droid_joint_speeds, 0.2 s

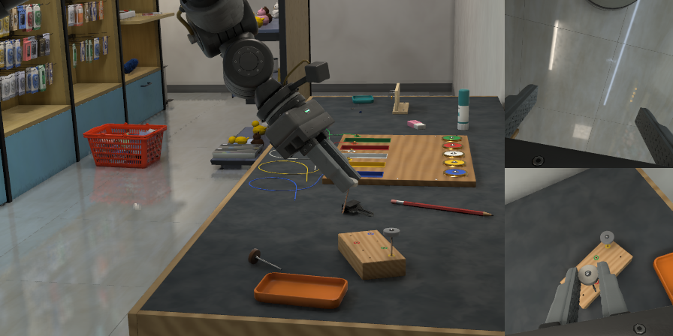R joints -33 125 -10 97 -66 -13 36, 336 -780 117, -15 -68 -72, -98 22 0, 21. L joints 140 -15 -133 75 -42 60 -172, 526 -45 277, 0 0 -100, 0 100 0, 110. Torso joints 688. Camera -727 -890 418, 94 22 -25, 21 -98 -4

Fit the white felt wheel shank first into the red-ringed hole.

[-0.46, 0.11, 0.00, 0.30, -0.05, -0.84, 0.45, 1.00, 0.00, 0.00, 0.00, 0.00, 0.00, 0.00, 0.00, 0.00, 0.000]
